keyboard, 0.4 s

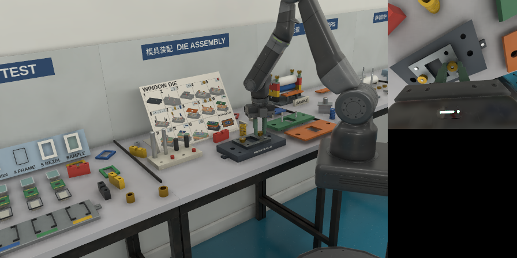R 240 537 1338, 0 100 0, 99 0 17, 25. Base. Camera 600, -2 35 94, 100 7 0

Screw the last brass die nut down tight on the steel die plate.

> e46 x25
